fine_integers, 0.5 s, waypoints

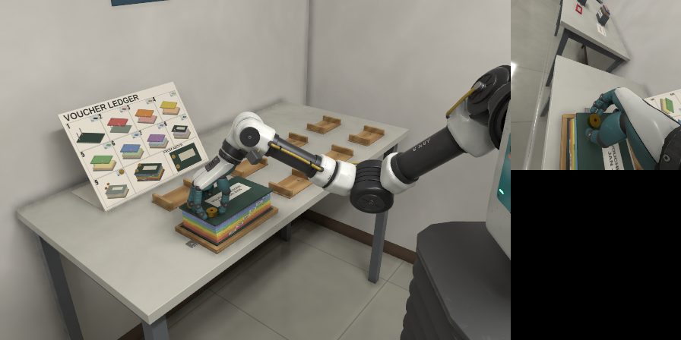R 566 -357 94, 0 -1 -100, 93 36 -1, 31, tips 15 24 125, 24 69 125, 6 70 125, -10 40 66, -21 39 59. Base. Camera 403 518 651, 6 -89 -45, -100 -5 -2
56641,-35673,9356,-17736,-25922,118,3053,1494,2365,12470,2399,6881,12543,636,6956,12535,-1008,4039,6584,-2127,3921,5874,0,0,0

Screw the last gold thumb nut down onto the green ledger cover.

56692,-35758,9437,-4532,-31022,-51,3014,1509,2371,12471,2397,6887,12541,631,6878,12533,-1020,4036,6538,-2130,3923,6010,3,2,-2
